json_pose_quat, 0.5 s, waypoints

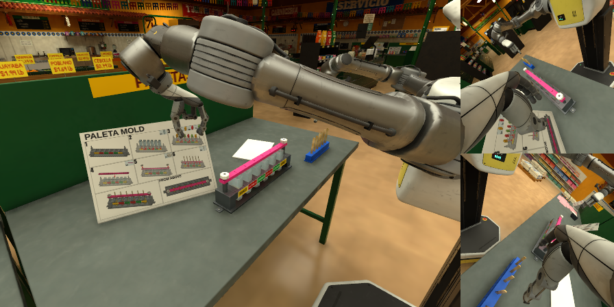R 498 -302 1009, 3 1 -100, -11 99 0, 73, tips 9 -10 133, 16 111 135, 7 47 80, -11 43 71. L 641 344 1087, 0 1 -100, 29 96 0, 41, tips 14 -22 134, 25 -79 136, 7 -80 135, -11 -43 71. Base. Camera 122 742 1328, 60 -67 -44, -75 -67 -1
{"right": {"position": [0.498, -0.302, 1.009], "rotation": [0.016, -0.055, 0.998, 0.003], "gripper": 0.073, "thumb": [0.009, -0.010, 0.133], "index": [0.016, 0.111, 0.135], "middle": [0.007, 0.047, 0.080], "ring": [-0.011, 0.043, 0.071]}, "left": {"position": [0.641, 0.344, 1.087], "rotation": [0.001, -0.148, -0.989, -0.003], "gripper": 0.041, "thumb": [0.014, -0.022, 0.134], "index": [0.025, -0.079, 0.136], "middle": [0.007, -0.080, 0.135], "ring": [-0.011, -0.043, 0.071]}, "base": [0.000, 0.000, 0.000]}

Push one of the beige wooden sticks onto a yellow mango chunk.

{"right": {"position": [0.488, -0.305, 1.011], "rotation": [-0.002, -0.071, 0.997, 0.000], "index": [0.016, 0.113, 0.134], "ring": [-0.011, 0.043, 0.072]}, "left": {"rotation": [0.001, -0.148, -0.989, -0.002], "thumb": [0.014, -0.023, 0.134], "index": [0.025, -0.080, 0.135]}}
